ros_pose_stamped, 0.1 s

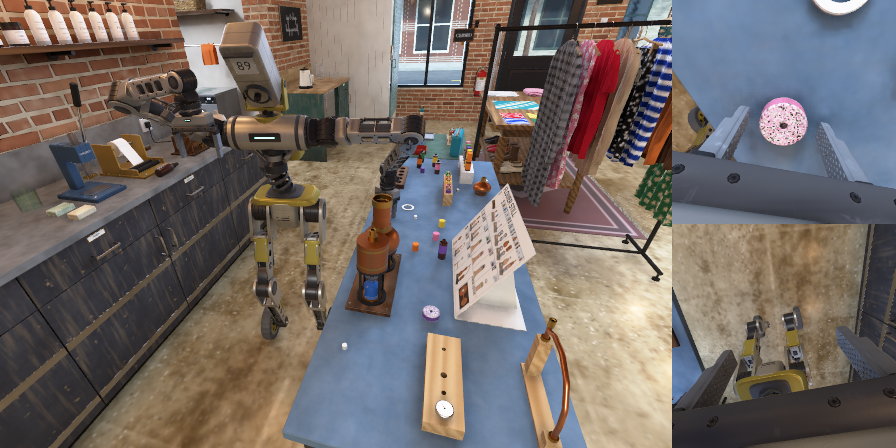R 315 -134 436, 0 0 -100, 0 -100 0, 110. L -93 447 23, 0 0 -100, 68 73 0, 74. Base. Camera 1224 426 751, -85 -14 -51, -14 99 -4
right_pose: {position: {x: 0.3146, y: -0.1343, z: 0.4358}, orientation: {x: -1.000, y: 0.000, z: 0.000, w: 0.001}}
right_gripper: {position: 0.1100}
left_pose: {position: {x: -0.0927, y: 0.4468, z: 0.0233}, orientation: {x: 0.365, y: 0.931, z: 0.002, w: 0.001}}
left_gripper: {position: 0.0737}
base: {forward: 0.0000, left: 0.0000, turn_left: 0.000}

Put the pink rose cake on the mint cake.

right_pose: {position: {x: 0.3147, y: -0.1344, z: 0.4358}, orientation: {x: -1.000, y: 0.001, z: 0.000, w: 0.001}}
left_pose: {position: {x: -0.0927, y: 0.4468, z: 0.0233}, orientation: {x: 0.365, y: 0.931, z: 0.002, w: 0.000}}
left_gripper: {position: 0.0457}
base: {forward: 0.0003, left: 0.0000, turn_left: 0.000}
